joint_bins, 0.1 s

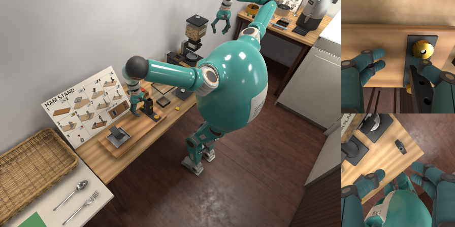R joints 85 104 -42 136 122 -97 -171, 277 -298 321, 2 1 -100, -63 -77 -2, 44, tips 0 -31 145, 12 30 147, -12 30 147. L joints -52 134 26 113 -67 46 -62, 302 398 58, -18 -1 -98, -1 -100 1, 45, tips 0 32 146, 12 -30 147, -12 -30 147. Torso joints 468. Base. Camera -352 883 1059, 40 -47 -79, -73 -69 4

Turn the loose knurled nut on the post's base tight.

128 128 128 128 128 128 128 88 128 128 128 128 128 128 128 128 128 127 128 129 124 130 129 124 79 128 129 129 128 128 128 128 128 128 128 128 128 128
